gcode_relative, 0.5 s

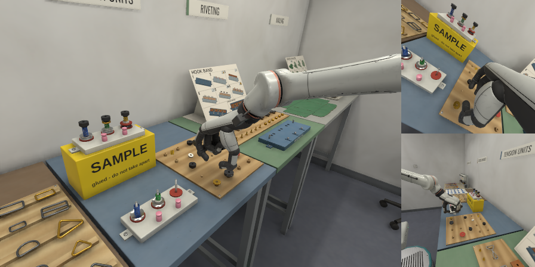R 565 -188 66, 0 2 -100, 96 -28 -1, 24, tips 23 35 154, 24 99 157, 8 62 105, -14 57 94, -30 55 84. Camera 369 363 441, 37 -83 -42, -90 -43 5

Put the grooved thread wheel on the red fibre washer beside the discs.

G91 G1 X-32.5 Y-53.4 Z-24.2 A-0.8 B-0.5 C-0.4 S24.0
